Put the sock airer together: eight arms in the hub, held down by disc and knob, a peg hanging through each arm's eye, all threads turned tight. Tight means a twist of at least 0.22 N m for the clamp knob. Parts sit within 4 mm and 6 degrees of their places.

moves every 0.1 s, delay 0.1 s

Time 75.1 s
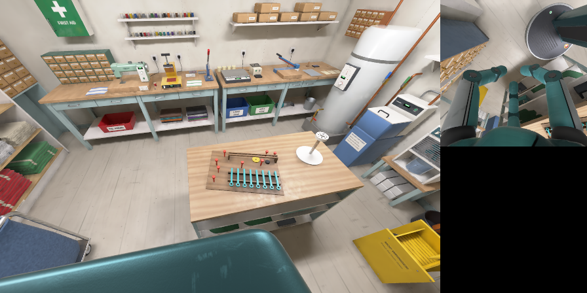C547 R572673183503600495450505586029t500477652i520512652m481511652e518653230 E580546

B558500498
B561500498
B565500498
B568500499
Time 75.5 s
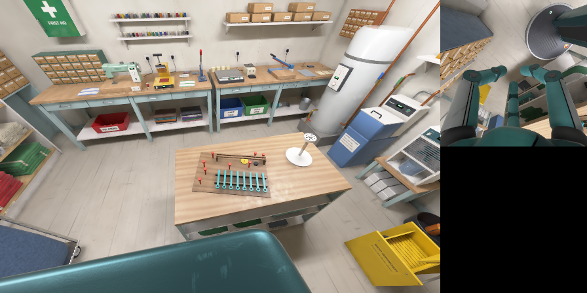C547 R572673183503600495450505586029t500477652i520512652m481511652e518653230 E580546

B571500499
B572500499
R501500500 B573499499
B575499499
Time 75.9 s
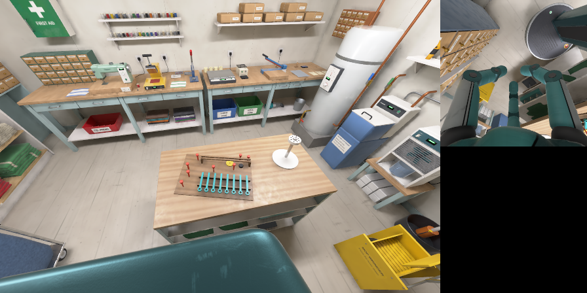C547 R572673183503600495450505586029t500477652i520512652m481511652e514653229 E580546

B575500500
B575500501
B574500500
B573500500
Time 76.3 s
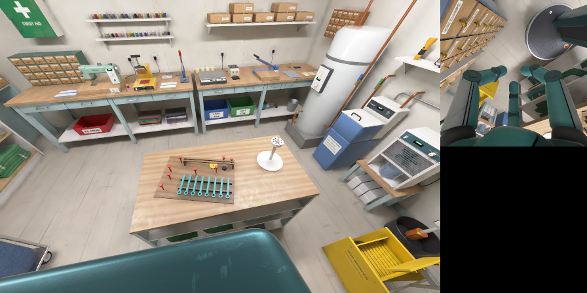C547 R572673183503600495450505586029t500477652i520512652m481511652e514653229 E580546

B572500500
B569500500
B567500500
B563500500
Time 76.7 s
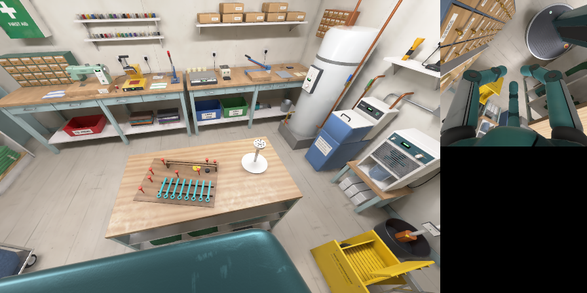C547 R572673183503600495450505586029t500477652i520512652m481511652e518653230 E580546

B560500500
B557500501
B552500501
B547500500
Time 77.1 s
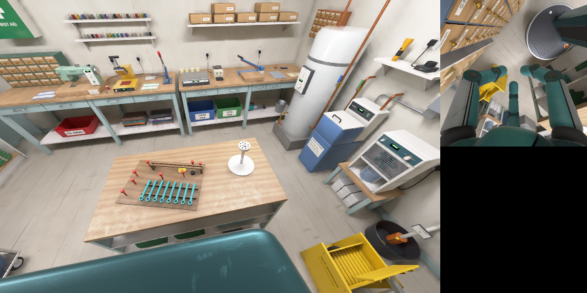C547 R572673183503600495450505586029t500477652i520512652m481511652e514653229 E580546

B542500500
B537500500
B531500500
B525500500
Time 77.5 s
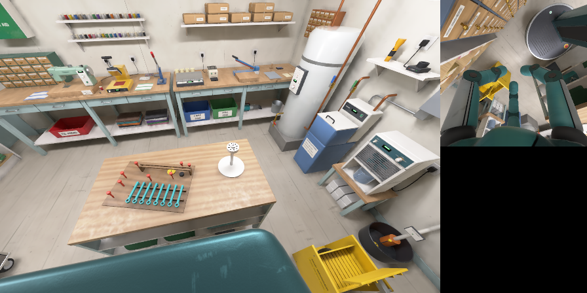C547 R572673183503600495450505586029t500477652i520512652m481511652e515653229 E580546

B520500500
B513500500
B507500501
B502500503
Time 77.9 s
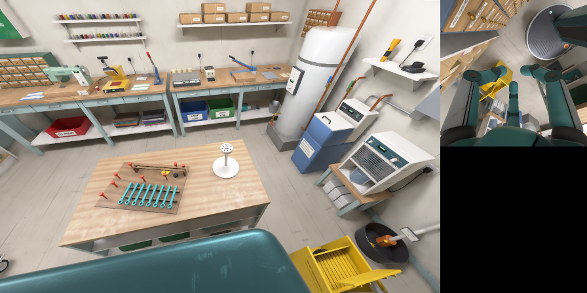C547 R571673183503600495450505586029t500477652i520512652m481511652e514653229 E580546

B500500507
B499500514
B500500522
B500500529
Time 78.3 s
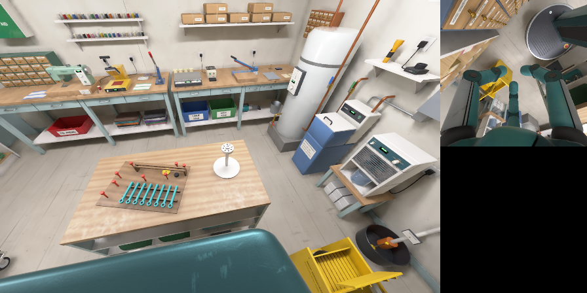C547 R572673183503600495450505586029t500477652i520512652m481511652e515653229 E580546

R501500501 B500500536
B500500541
B500500547
B500500553
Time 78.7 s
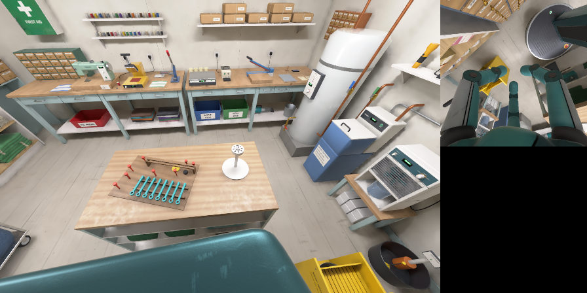C547 R572673183503600495450505586029t500477652i520512652m481511652e514653230 E580546

B500500559
R501500501 B500500563
B500500568
B500500573
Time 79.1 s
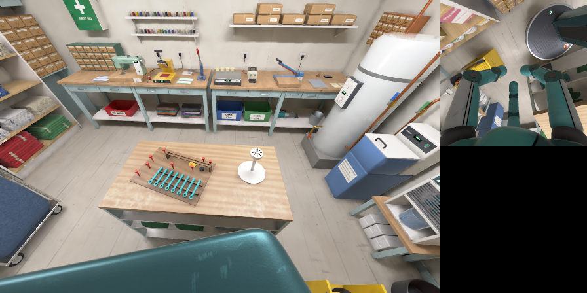C547 R572673183503600495450505586029t500477652i520512652m481511652e514653230 E580546

B500500576
B500500579
B500500582
B499500584
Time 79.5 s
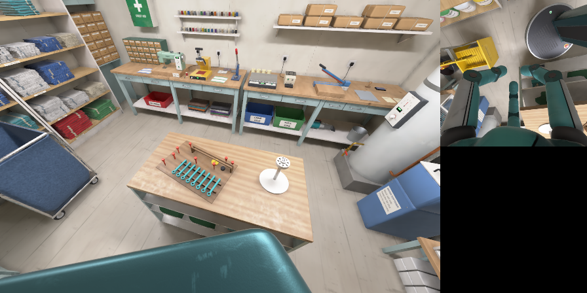C547 R572673183503600495450505586029t500477652i520512652m481511652e515653229 E580546

B499500585
B500500586
B500500586
B500500586
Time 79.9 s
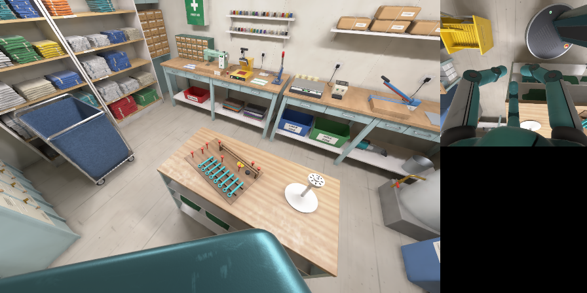C547 R572673183503600495450505586029t500477652i520512652m481511652e515653229 E580546

B500500586
B500500584
B500500581
B500500578
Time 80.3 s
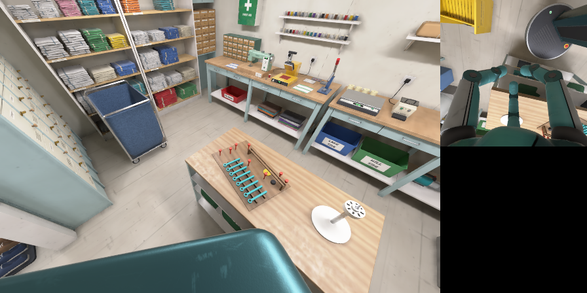C547 R572673183503600495450505586029t500477652i520512652m481511652e514653230 E580546

B500500576
B500500572
B500500567
B500500561
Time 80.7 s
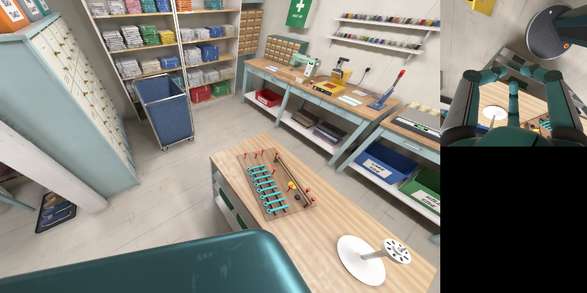C547 R572673183503600495450505586029t500477652i520512652m481511652e514653229 E580546

B499500557
B499500552
B500500545
B500500539
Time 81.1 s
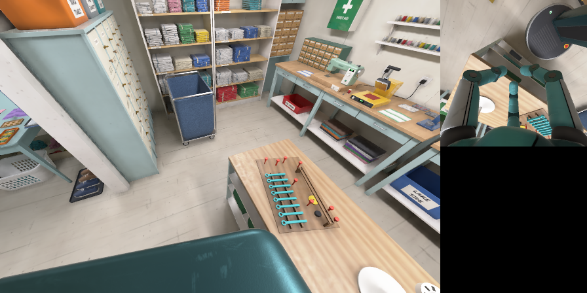C547 R572673183503600495450505586029t500477652i520512652m481511652e515653229 E580546

R500500499 B500500533
B500500526
B500500519
B500500511
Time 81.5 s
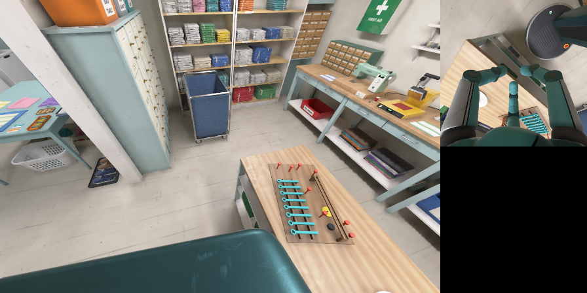C547 R572673183503600495450505586029t500477652i520512652m481511652e514653229 E580546

hold
hold
hold
B500500500 E493501
E474503
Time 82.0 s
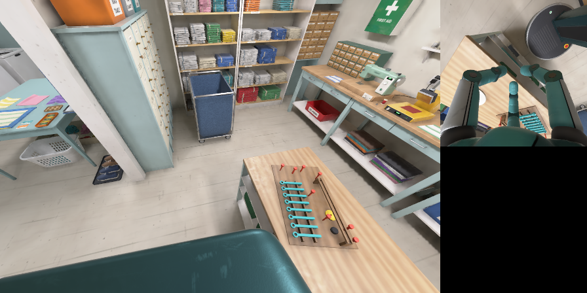C547 R572673183503600495450505586029t500477652i520512652m481511652e514653229 E580546

E444506
E412510
E383513
E360516
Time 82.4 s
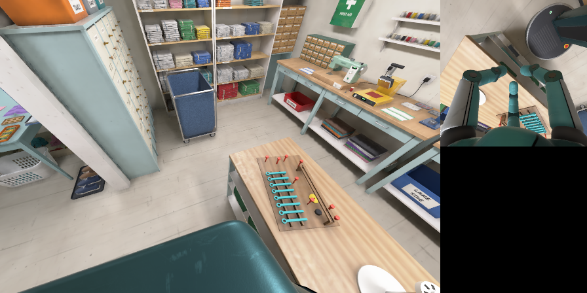C549 R581672202504600496430505571029t500477652i520512652m481511652e514652233 E566548

E347517
E345517
E353516
E371514
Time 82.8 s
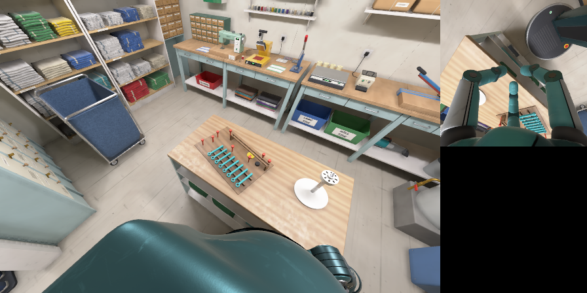C553 R581671258505600499401505515029t500477652i520512652m481511652e509651242 E529552

E398511
E432508
hold
hold
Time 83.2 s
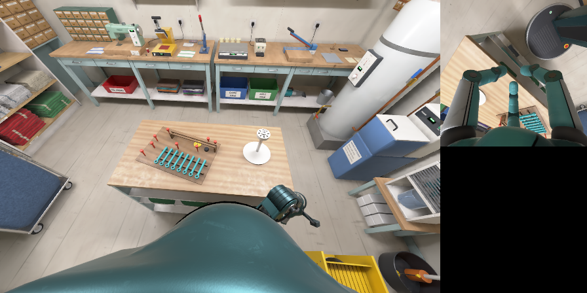C555 R563670288505600502403505475029t500477652i520512652m481511652e503650245 E506554

hold
hold
hold
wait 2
B500500505
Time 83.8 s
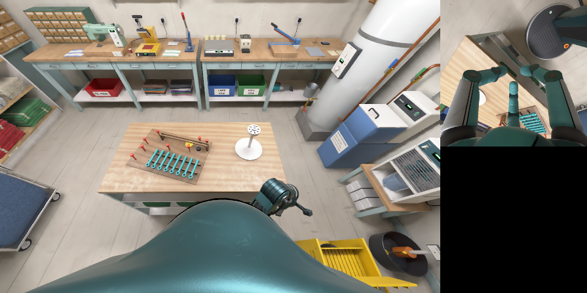C556 R560670291505600502405505470029t500477652i520512652m481511652e502650246 E503555

B500500518
B500500536
B500500552
R499500501 B500500561
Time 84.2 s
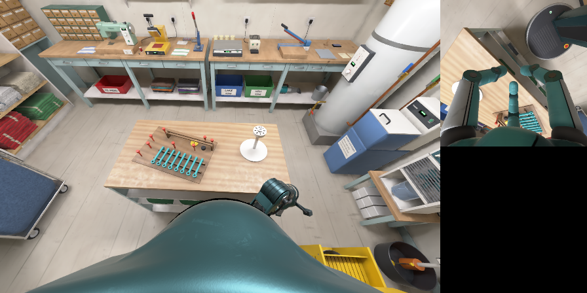C556 R560670291505600502405505470029t500477652i520512652m481511652e502650246 E503555

B500500562
B500500554
B500500540
B500500522
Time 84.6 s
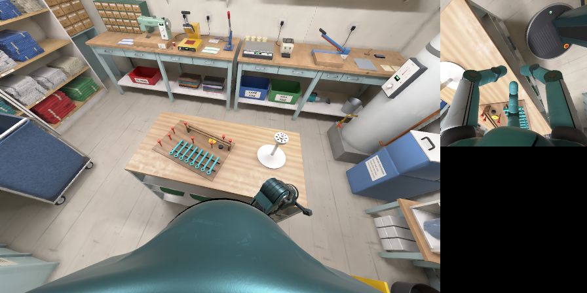C556 R560670291505600502405505470029t500477652i520512652m481511652e502650246 E503555

B505500506
R501500499 B518500499
B532500498
B539500499
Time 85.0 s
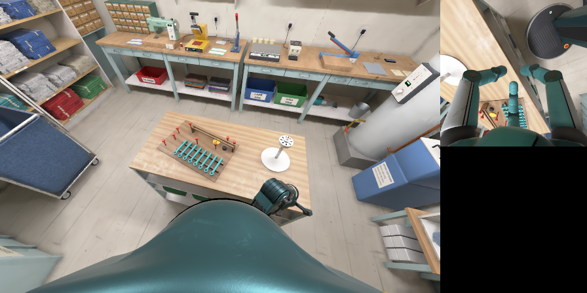C555 R560669292505600503405506470029t500477652i520512652m481511652e502650247 E503555

B535500499
B521500499
B508500493
B505500479
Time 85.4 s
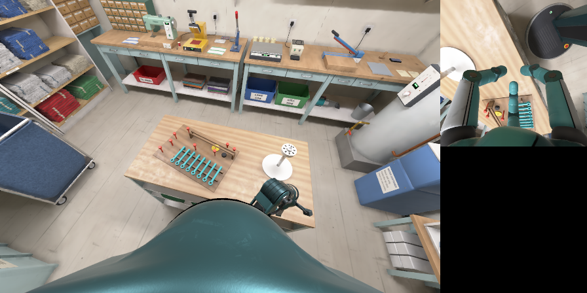C556 R560670290505600501405505470029t500477652i520512652m481511652e502650242 E503555

B509500461
B513499447
R501502507 B514499443
B513499450
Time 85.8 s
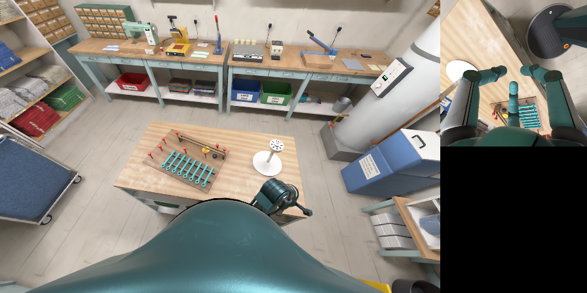C555 R560669292505600502405506470029t500477652i520512652m481511652e502650247 E503555

B510500465
B504500484
R499498495
hold
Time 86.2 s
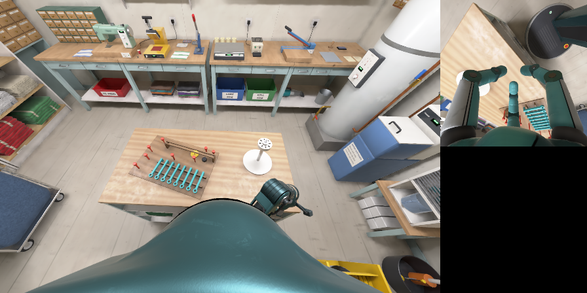C555 R560670291505600502405505470029t500477652i520512652m481511652e502650246 E503555

hold
hold
hold
hold
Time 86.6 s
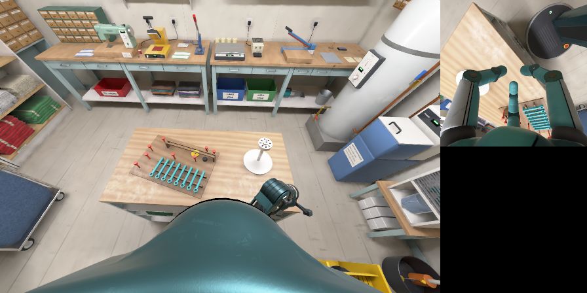C556 R560670291505600502405505470029t500477652i520512652m481511652e502650245 E503555

hold
R500500499
hold
R499500502
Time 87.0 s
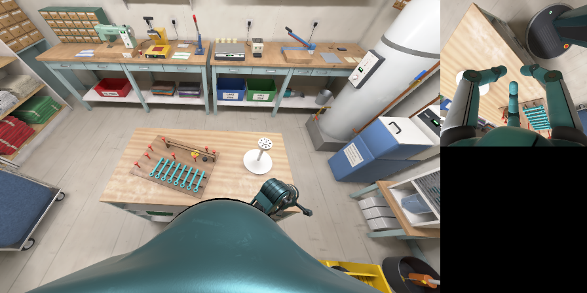C556 R560670292505600502405505470029t500477652i520512652m481511652e502650246 E503555

R494500506
R486501512
R472503521
R459506531
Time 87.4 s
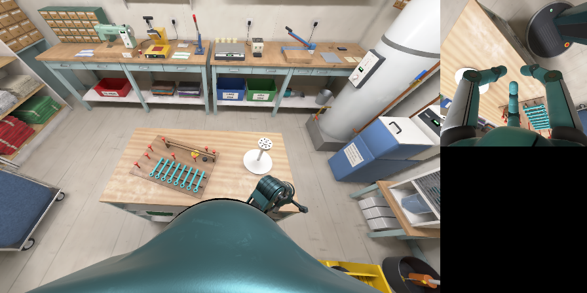C556 R554670297505600502405506470029t500477652i520512652m481511652e501650246 E503555

R450509537
R445511538503500499500
R447512534510501497500
R451512529518504496500
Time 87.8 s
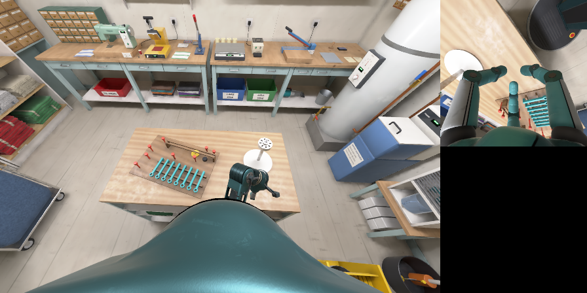C556 R532674311509599507405510471029t500477652i520512652m481511652e500650244 E503555

R459511521525513499500
R467509515529521503500
R472509514530526509500
R472509514529527514500
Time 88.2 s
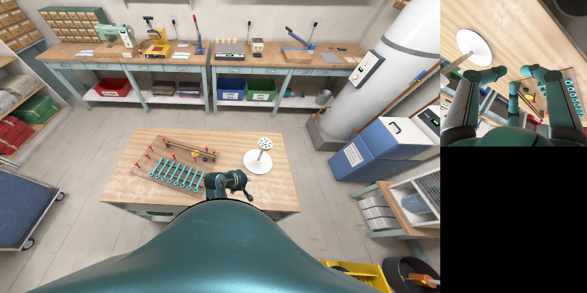C555 R517678321513590542401513503029t500477652i520512652m481511652e501650235 E503555

R472510515526529521500
R471510515523530527500
R470509515518530532500
R470509514512529535500
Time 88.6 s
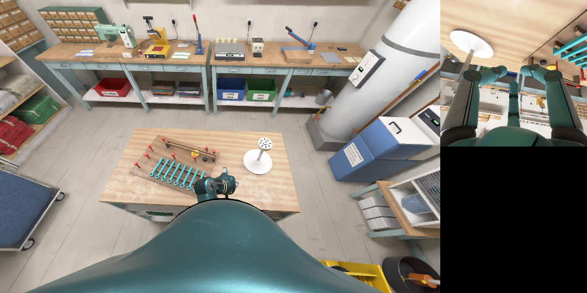C556 R504682327507575566414471542029t500477652i520512652m481511652e502649235 E503555

R471509515507529536500
R472509515503529537500
R472508514501528538500
R473508513499528538500
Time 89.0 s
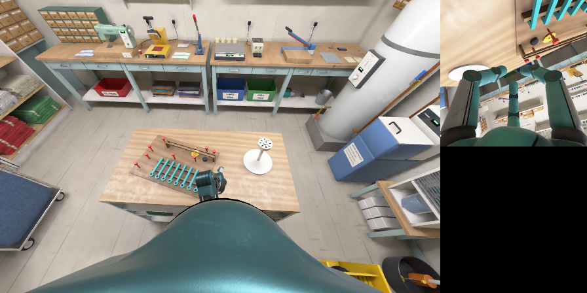C556 R491686333497572570465434566029t500477652i520512652m481511652e500650242 E503555

R473508513496529537500
R472508512493529537500
R472509513490530536500
R472509513488531533500
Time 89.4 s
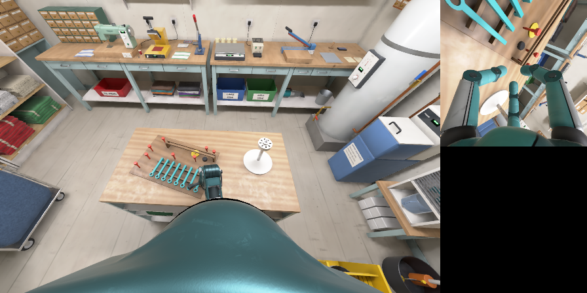C556 R479690338489574566532440573029t500477652i520512652m481511652e499650249 E503555

R471508513484532530500
R471508513480532527500
R472508513475533521500
R472509513472534515500
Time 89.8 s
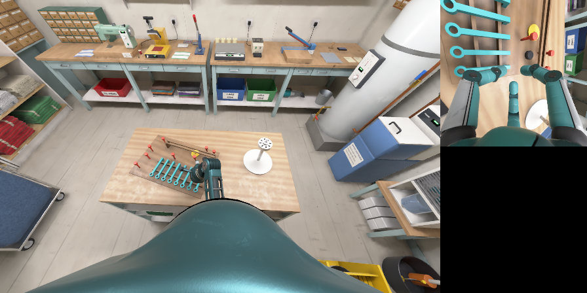C556 R466695343487587548580481556029t500477652i520512652m481511652e497648260 E503555

R471509512470534509500
R470510512470535504500
R467511512473538500500
R464514510479539498500
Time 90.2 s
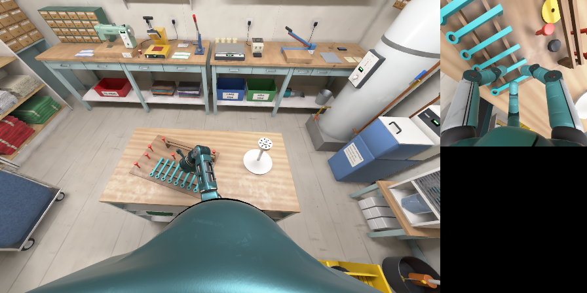C556 R453699347497599511600502510029t500477652i520512652m481511652e490642278 E503555

R464515508488535499500
R468515506495529500500
R477516504499518500500
R485517503
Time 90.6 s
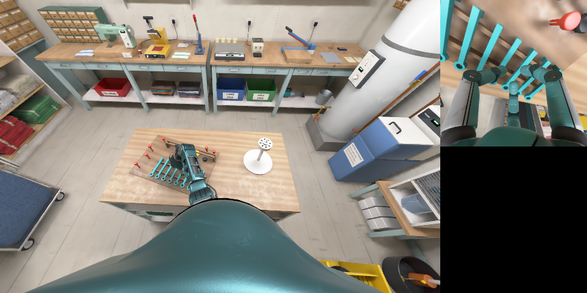C556 R441705349500600499595500470029t500477652i520512652m481511652e484638284 E503555

R493514501
R498508501
hold
R501501500
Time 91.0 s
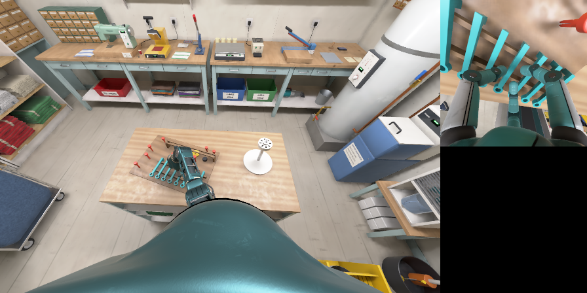C556 R438710349500600499595500468029t500477652i520512652m481511652e481636285 E503555

hold
hold
hold
R500505499500501500500
R499510497
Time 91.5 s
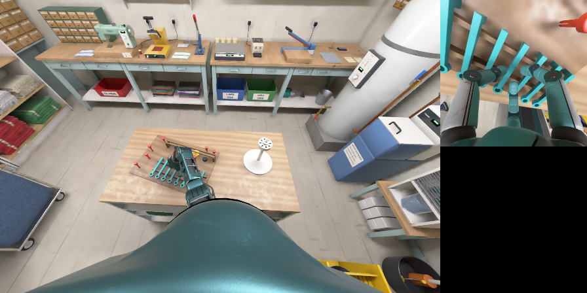C556 R438710349500600500595500468029t500477652i520512652m481511652e481636285 E503555

R499515497
R499516499
R500512500501500500500
R500507500
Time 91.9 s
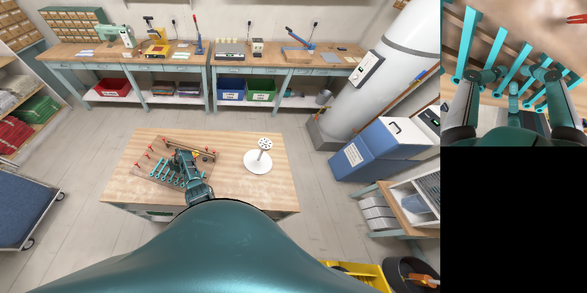C556 R438717349500600500594500467029t500477652i520512652m481511652e480635287 E503555

hold
hold
hold
hold
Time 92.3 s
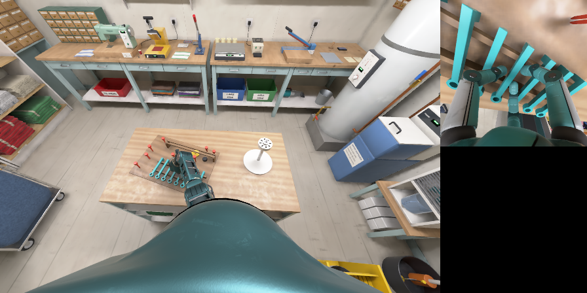C556 R438718349500600501594500467029t500477652i520512652m481511652e480635287 E503555

Rt500509500i499499500m501500500
hold
hold
Rt500503500
Rt500504500i499499500
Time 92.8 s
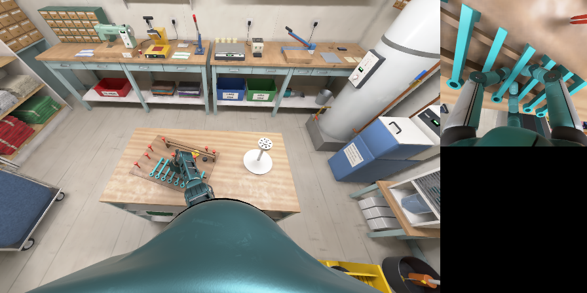C556 R438718348500600500594500467023t500485653i519511652m481511653e480635287 E503555

Rt500505500i498499500m501499500
Rt500505499m502499500
Rt500505498i497498500
Rt500505496m503498499
Rt500505495i496498498m503498498
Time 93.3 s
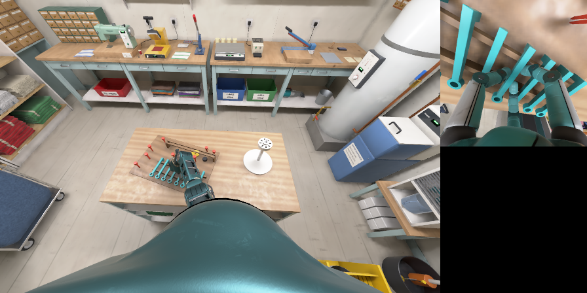C556 R438718349500600501594500467022t500486654i519511653m481511653e480635287 E503555

hold
hold
R500497500
R500493501
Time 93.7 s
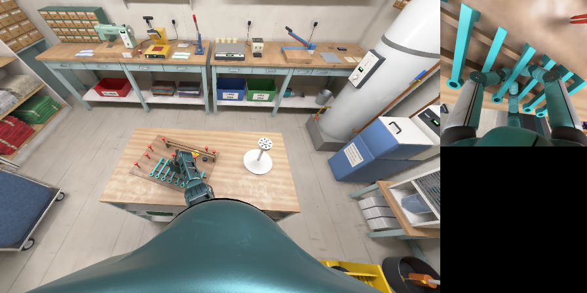C556 R438718348500600500594500467021t500486651i519511652m481511652e480636286 E503555

R500486501
R502478502500498500500
R510470507500489500500
R519465514500477500500
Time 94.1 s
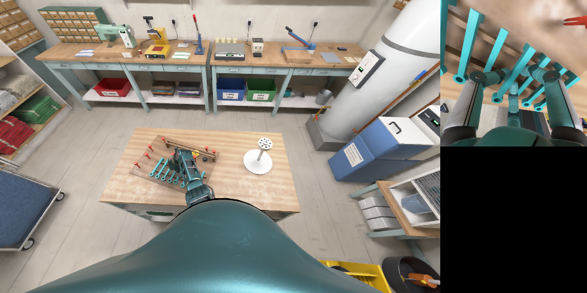C556 R439711349500600501595500470021t500486651i519511652m481511652e482637285 E503555

R529463522502466500500
R536466525504459500500
R537471523510458501500
R534476519518460502500
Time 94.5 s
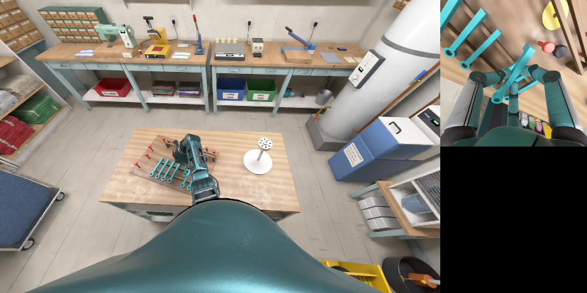C556 R449697357499600504599500513021t500486651i519511652m481511652e485632293 E503555

R530481514525464500500
R528484511530467497500
R527485510531469493500
R527485511529470488500
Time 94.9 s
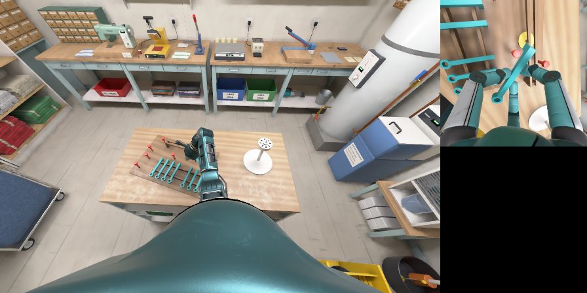C556 R464688365488591540575482564021t500486651i519511652m481511652e494638287 E503555

R528485513526469482500
R529485514521469476500
R530484514516469471500
R531484514512470469500
